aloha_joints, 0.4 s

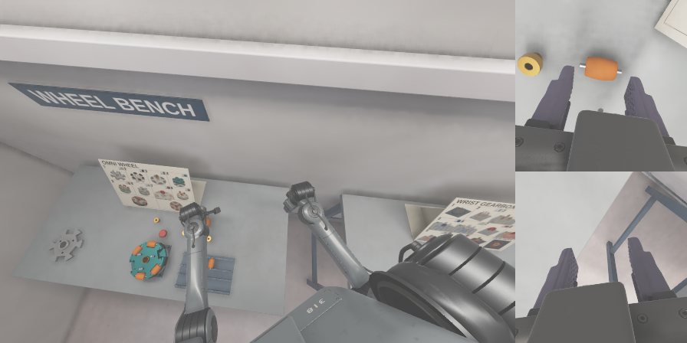R joints -23 2 -1 116 16 -94 -20, 300 -268 1001, 0 0 -100, 10 -99 0, 56. L joints 8 -5 -16 72 15 -81 68, 461 130 918, 1 0 -100, 92 -39 1, 57. Torso joints 699. Base. Camera 212 -30 1809, 36 -21 -91, -50 -87 0
[0.145, -0.080, -0.273, 1.259, 0.261, -1.407, 1.190, 0.60, -0.393, 0.027, -0.015, 2.031, 0.271, -1.636, -0.348, 0.60, 0.699, 0.000, 0.000, 0.000]

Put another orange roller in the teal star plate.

[0.152, -0.088, -0.257, 1.228, 0.252, -1.390, 1.183, 0.60, -0.393, 0.025, -0.014, 2.031, 0.271, -1.636, -0.349, 0.60, 0.698, 0.000, 0.000, 0.000]
